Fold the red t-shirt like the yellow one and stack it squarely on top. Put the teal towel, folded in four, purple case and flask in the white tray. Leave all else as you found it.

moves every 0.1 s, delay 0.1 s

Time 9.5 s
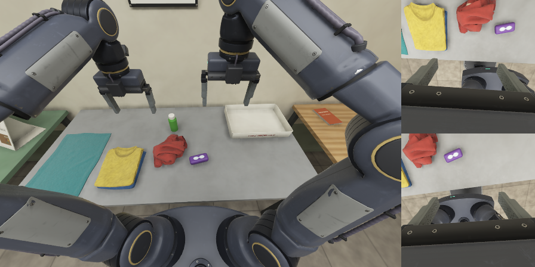C550 R518563331500600500600500497110e563533274 L446573336500600500600500500110e423534263 E500550

R494526504502511499494
R492535505502514498500
R491540506503516498493
R490543507503518498500
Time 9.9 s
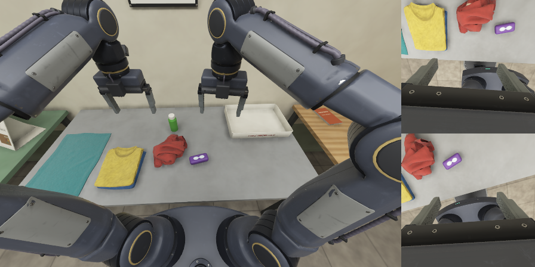C550 R515577333503600502597497477102e563533274 L446573336500600500600500500110e423534263 E500550

R489543507503518499496
R489543507503518499500
R490542507503517499497
R490543507503517498500
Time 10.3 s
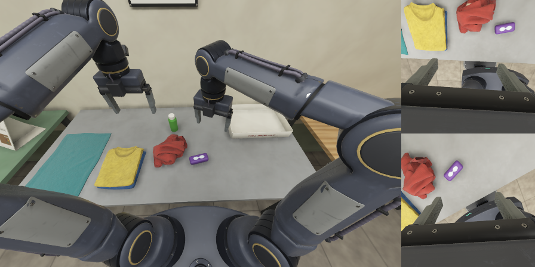C550 R510595337507600505588497453095e560534276 L446573336500600500600500500110e423534263 E500550

R490543507503518498497
R489542507503518498500
R490543507503518499497
R490542507503517499500
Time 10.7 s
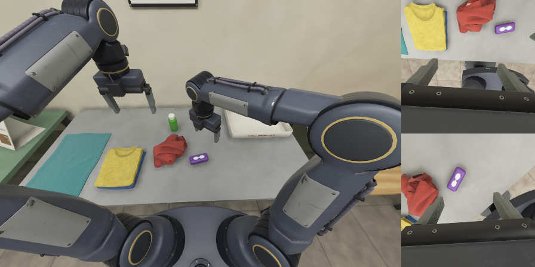C550 R505614340511599507573496431089e552535283 L446573336500600500600500500110e423534263 E500550

R491542506503517499497
R490541506503517498500
R490542506503518498497
R490543507503518499500
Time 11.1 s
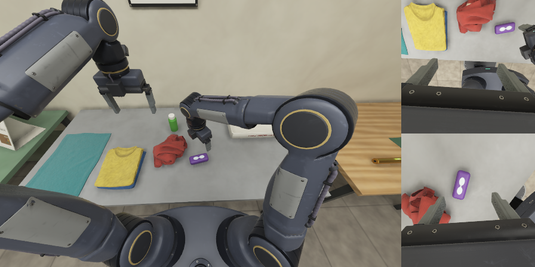C550 R501632343516598507552497415083e541539290 L446573336500600500600500500110e423534263 E500550

R490542507503517499500
R491537506502515499500
R493530504502512499497
R495521502502509499500
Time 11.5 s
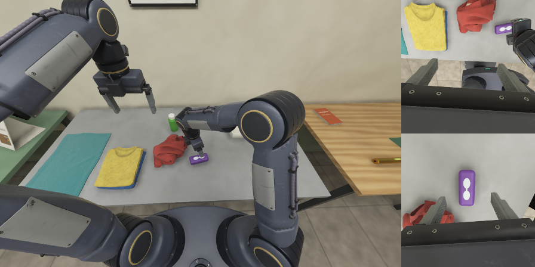C550 R497648346519598506532499405080e530545297 L446573336500600500600500500110e424534263 E500550

R497513501501506500500
R499505500
R501501500
hold
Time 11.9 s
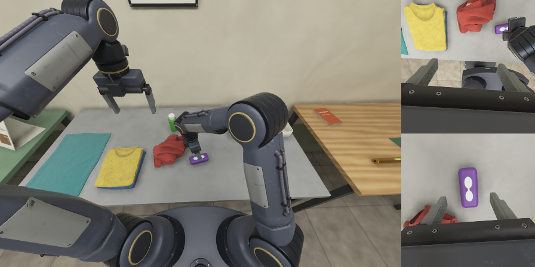C550 R496652347520598505527500404080e528547298 L446573336500600500600500500110e424534263 E500550

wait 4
R501499498
hold
hold
R501499499
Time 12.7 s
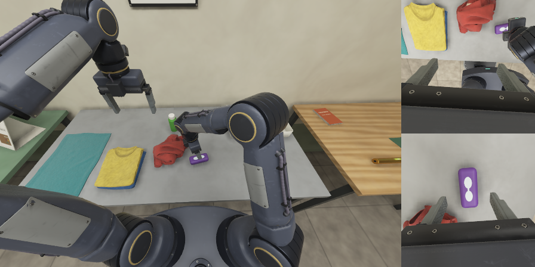C550 R497651346520598506527500404080e528547298 L446573336500600500600500500110e424534263 E500550

hold
R501501499
R501504499
R502509499
R503514500
R504520500
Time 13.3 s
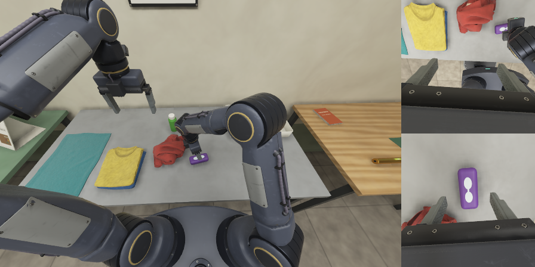C550 R497655347520598506527500404080e527548299 L446573336500600500600500500110e424534263 E500550

R504524500
R504526499
R504527499
R504526500
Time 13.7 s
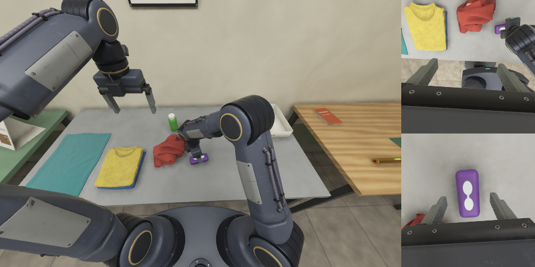C550 R498666347520598505527500404080e523552303 L446573336500600500600500500110e424534263 E500550

R504522500e495512511
R503517500e497509509
R502511499e497507506
R502505499e497504503
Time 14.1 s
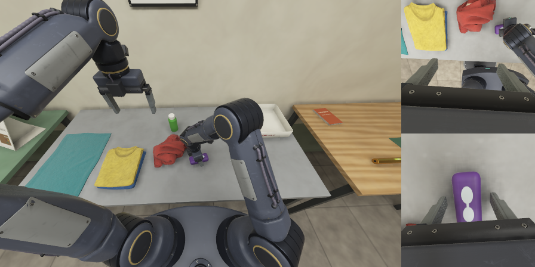C550 R499674347520598505527500404080e521556307 L446573336500600500600500500110e424534263 E500550

R501502499e499502501
Re500501501
hold
hold
R501499499500500500493
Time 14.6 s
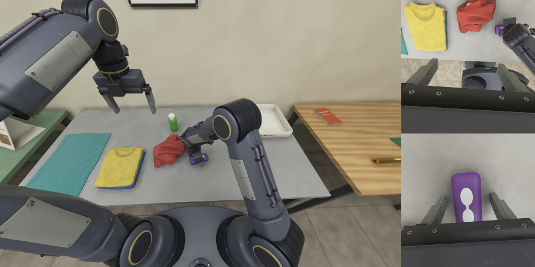C550 R500675347520598505527500404080e521557307 L446573336500600500600500500110e424534263 E500550

hold
hold
hold
R500499499501500500493
hold
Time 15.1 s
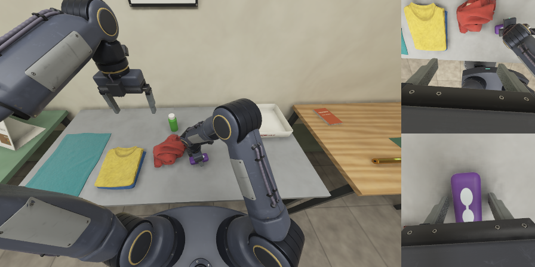C550 R500675347520598506527500404065e521556307 L446573336500600500600500500110e424534263 E500550

R501499499500500500493
hold
R501500500500500500493
hold
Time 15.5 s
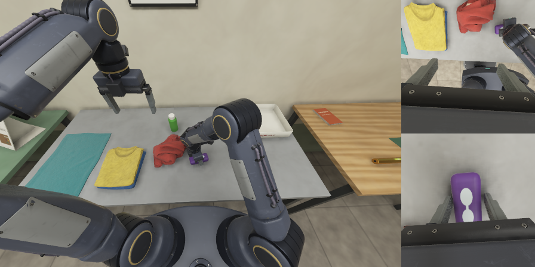C550 R500675347520598506527500404051e521556307 L446573336500600500600500500110e424534263 E500550

R500499499500500500493
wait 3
R501499499500500500493
hold
hold
R502495500
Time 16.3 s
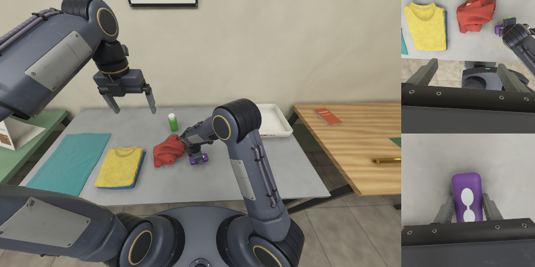C550 R500675347520598506527500404050e521556307 L446573336500600500600500500110e424534263 E500550

R504488500
R508476501
R511466502
R515459504
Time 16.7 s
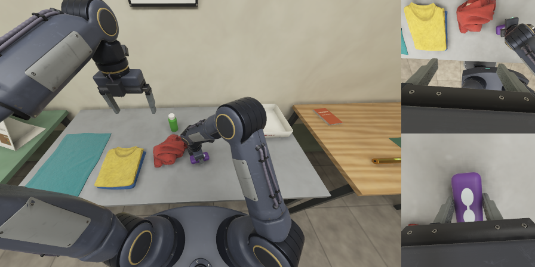C550 R502668348520598506527500404050e526551303 L446573335500600500600500500110e424534263 E500550

R519458505
R522466506500499500500
R524478507500496500500
R527488509500491499500
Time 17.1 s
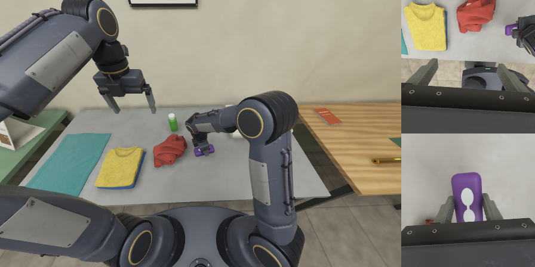C550 R509653350520598506528500404050e536545299 L446573336500600500600500500110e423534263 E500550

R529493511500488499500
R532495513500486500500
R534495514500486500500
R538495515501485500500e530499501
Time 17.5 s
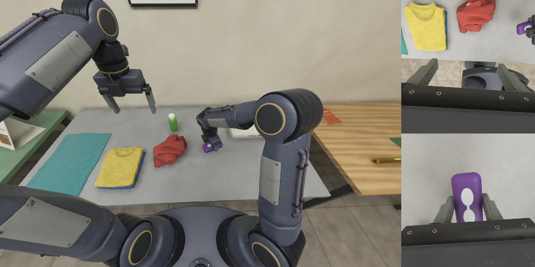C550 R522650355519598509545500411050e545543298 L446573336500600500600500500110e424534263 E500550

R539496516501486500500
R542496518500486500500
R543496519500486500500
R544497520500486500500
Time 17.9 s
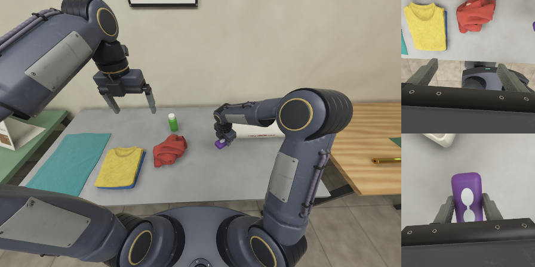C550 R539649363516598513563500422050e557544299 L446573336500600500600500500110e423534263 E500550

R546497521501486500500
R545497522501486500500
R546497523500486499500
R546497523500486499500
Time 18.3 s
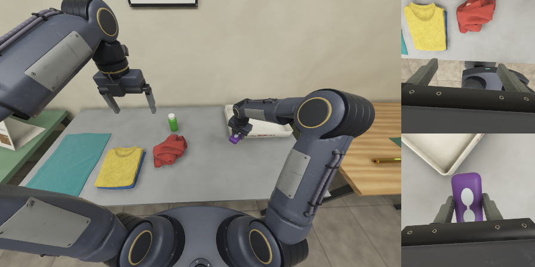C550 R558648372513598517578500437050e568547300 L446573336500600500600500500110e423534263 E500550

R545497523500485500500
R546498524501485500500
R543498523501486500500
R542498523500486500500
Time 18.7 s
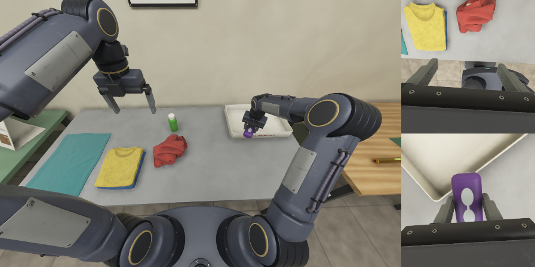C550 R577647382509598519589500455050e578553303 L446573335500600500600500500110e423534263 E500550

R541498524500486500500
R539499525501485500500
R537499524501486500500
R534500523500488499500
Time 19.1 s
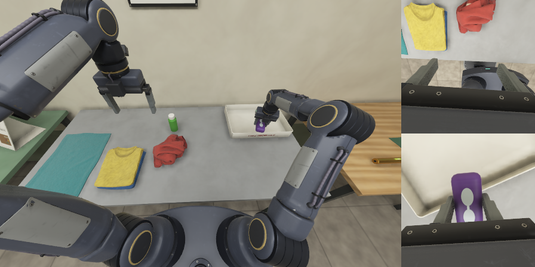C550 R594647393505598520597501474050e586562308 L446573335500600500600500500110e423534263 E500550

R532503524500491499500
R529511525501495500500
R528519525
R523523523
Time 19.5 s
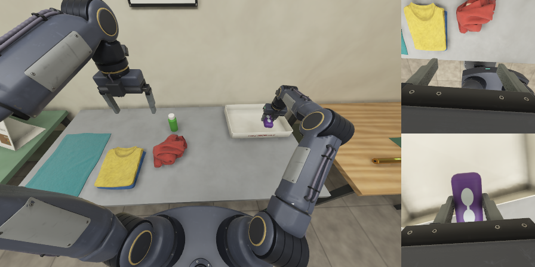C550 R608650403503598521599501485050e590578318 L446573335500600500600500500110e423534263 E500550

R518521521
R513515514
R508509508
R504503503
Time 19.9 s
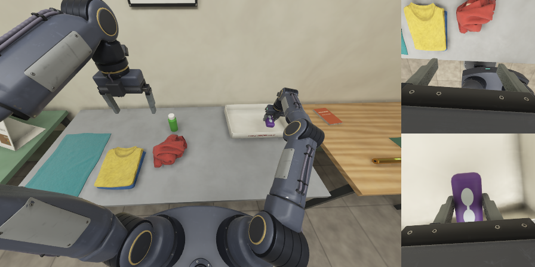C550 R615659411502598521599501485050e588594325 L446573335500600500600500500110e423534263 E500550

R501500500500500499500
hold
hold
R499498499
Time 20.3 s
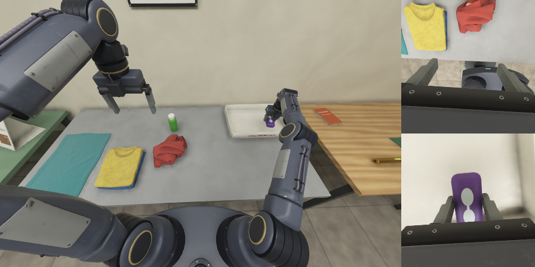C550 R615659412503598521599500485050e588595325 L446573335500600500600500500110e423534263 E500550

hold
R499500499
R499503498
R499507498
R499511498
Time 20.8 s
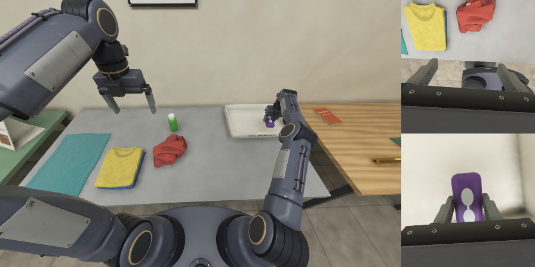C550 R615661412503598521599500485050e588595325 L446573335500600500600500500110e423534263 E500550

R498516499
R498518499
R499518498
R499516498
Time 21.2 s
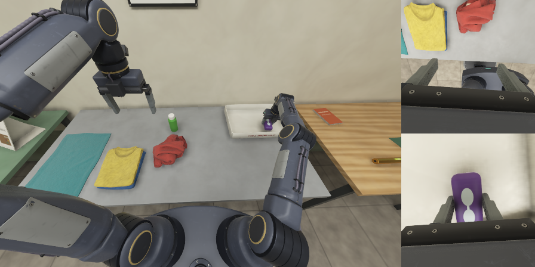C550 R615668411503598521599500485050e589598326 L446573335500600500600500500110e423534263 E500550

R499514498
R499509499
R499504499
hold
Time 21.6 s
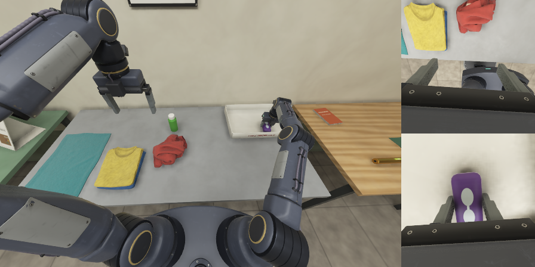C550 R615673411503598521599500485050e589600326 L446573335500600500600500500110e423534263 E500550

hold
hold
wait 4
R499499498
hold
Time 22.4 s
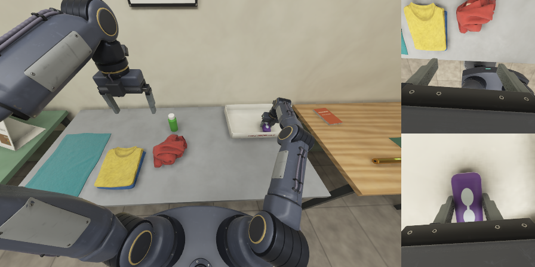C550 R614673411503598521599500485050e589600326 L446573335500600500600500500110e423534263 E500550

hold
hold
R499499499500500500523
hold
hold
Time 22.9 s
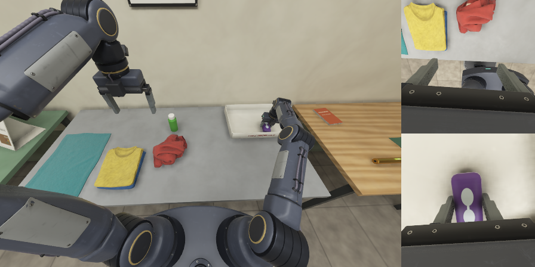C550 R614673411503598521599500485050e589600326 L446573335500600500600500500110e423534263 E500550

hold
hold
hold
hold
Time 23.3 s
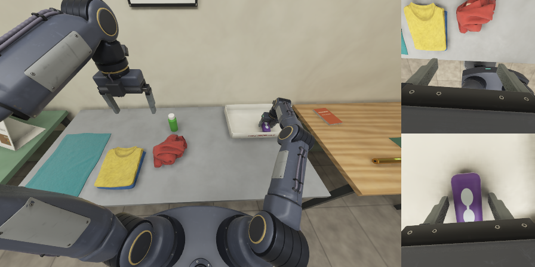C550 R614673411503598521599500485073e589600326 L446573335500600500600500500110e423534263 E500550

hold
R499494498
R499488498
R499477497
R499469497
R499460496
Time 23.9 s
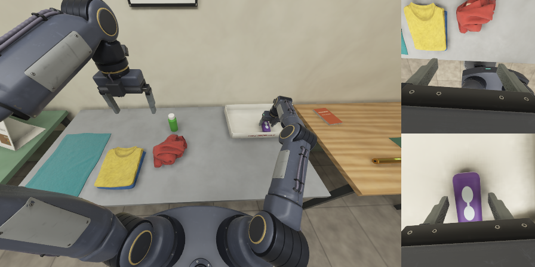C550 R614667411503598521599500485073e589594324 L446573335500600500600500500110e423534263 E500550

R497459495
R496464494501499500500
R493473494501497500503
R487480493501496500500
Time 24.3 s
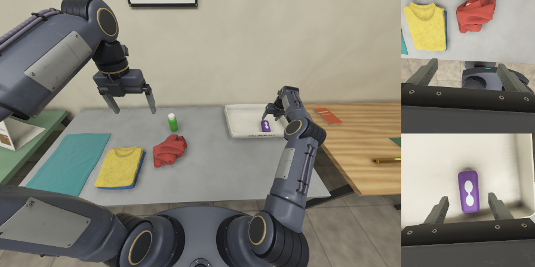C550 R613652409503598522599500486073e589584321 L446573335500600500600500500110e423534263 E500550

R479483493502495501505
R471484492503494501500e500473485
R465486491503495500500e498473485
R458486490502495500500
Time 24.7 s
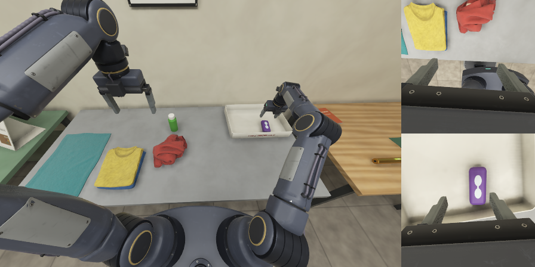C550 R604645407501597525600501494078e588572315 L446573335500600500600500500110e423534263 E500550

R454487490502494500504
R448488491502494500500
R447490491502495500500
R444491491502495500500
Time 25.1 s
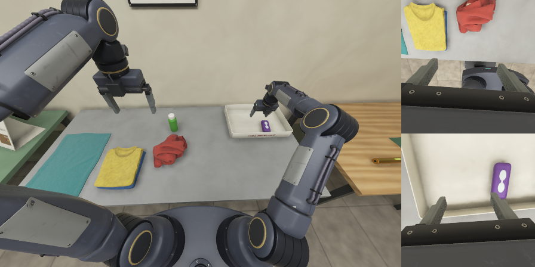C550 R584640403499596528600500502082e582562310 L446573335500600500600500500110e423534263 E500550

R443492492502494500504
R442493493503494501500
R444494494503495501500
R445495495502494500500
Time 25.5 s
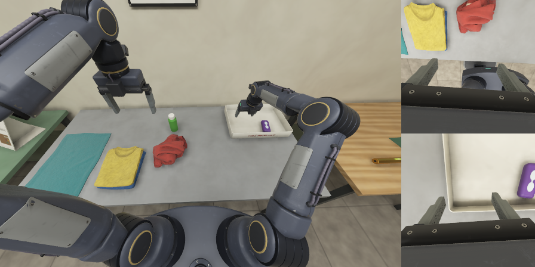C550 R560637400497595532600500510086e575556309 L446573335500600500600500500110e423534263 E500550

R448496496502494500503
R451498498502494501500
R453499499503495501500
R455499500503495501500
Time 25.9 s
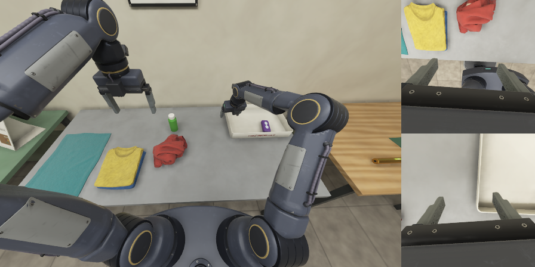C550 R538636400494594534598500518089e567555310 L446573335500600500600500500110e423534263 E500550

R454499499503494501500
R456499500504494502500
R454499500504494502500e484504507
R454500499503495501500e482506508
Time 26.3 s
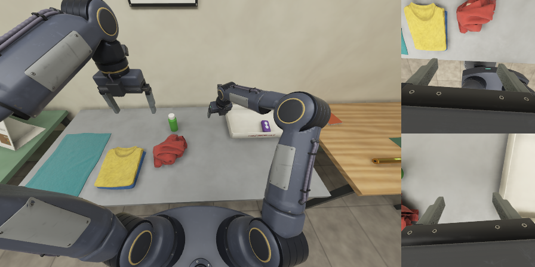C550 R519636400489592538597501526089e559556313 L446573335500600500600500500110e423534263 E500550

R455500500503495501503
R454501500503494502500
R455501500504494502500
R455502499504494501500
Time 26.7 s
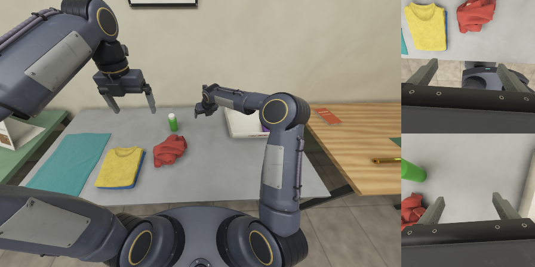C550 R500637400484590541594501534089e550558316 L446573335500600500600500500110e423534263 E500550

R455502499504494501500
R454503500503495501500
R455504500503495501500
R454505500503494502500
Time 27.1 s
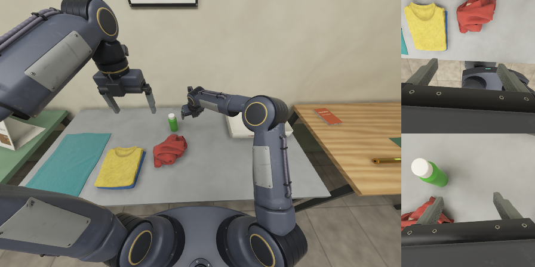C550 R480638401480588543591501541092e538563318 L446573335500600500600500500110e423534263 E500550

R457505500504494502500
R462505500503495501500
R470504500503497501503
R480503500502498501500
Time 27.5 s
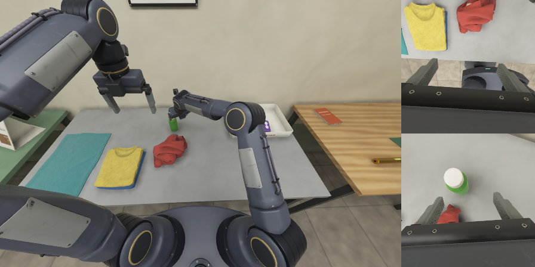C550 R463641401475586545588500548092e528569320 L446573335500600500600500500110e424534263 E500550

R488501499
R495500499
hold
hold
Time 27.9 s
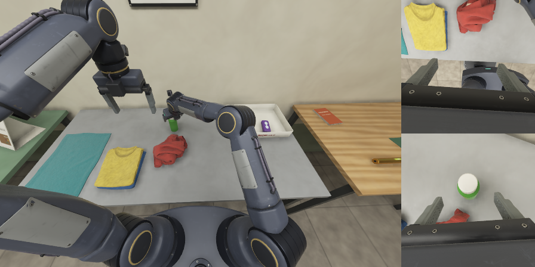C550 R458641401474585546587500549095e526570320 L446573335500600500600500500110e424534263 E500550

hold
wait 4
R502500499
R503500499
hold
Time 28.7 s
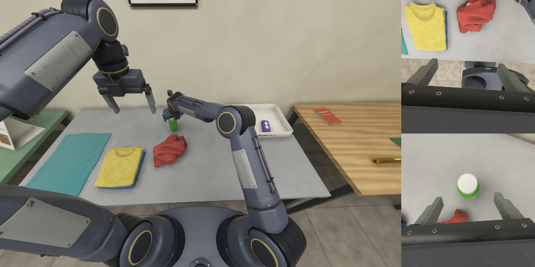C550 R458642401474585546587500549095e526570320 L446573335500600500600500500110e424534263 E500550

hold
hold
R500501500
R499504501
R498509504
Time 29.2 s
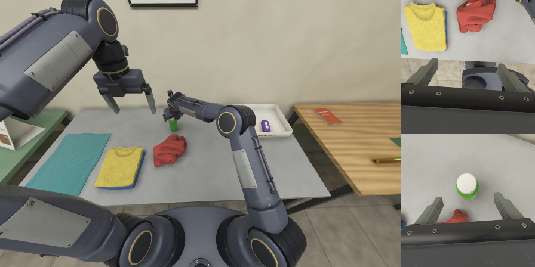C550 R458643402474585546587500549095e526571321 L446573335500600500600500500110e424534263 E500550

R496513506
R495518508
R494520509
R495520510501499501500
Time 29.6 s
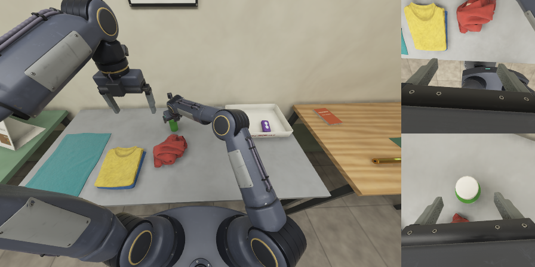C550 R456650405474585546587500549095e523578323 L446573335500600500600500500110e424534263 E500550

R494520509
R495518508
R496516507500500500500
R498510505
